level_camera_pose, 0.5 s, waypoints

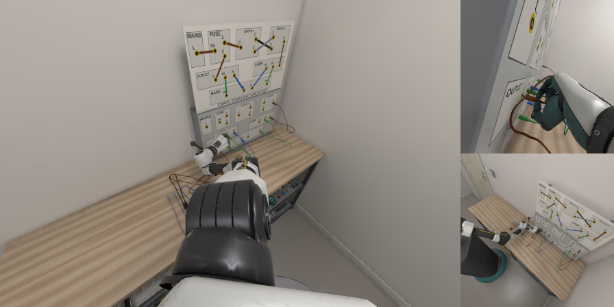R -39 596 744, 27 63 73, 59 -71 39, 0, tips 16 36 105, 19 56 108, 7 45 63, -10 43 56, -22 42 51. Base. Head -84 43. Camera 750, 0 68 73, 100 0 0
R490649436527563573559429539000t500500500i500500500m500500500r500500500l500500500 B500500500 E500500

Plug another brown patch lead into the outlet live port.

R490649437527562574559429539000t504517490i504483489m500499501 E501500
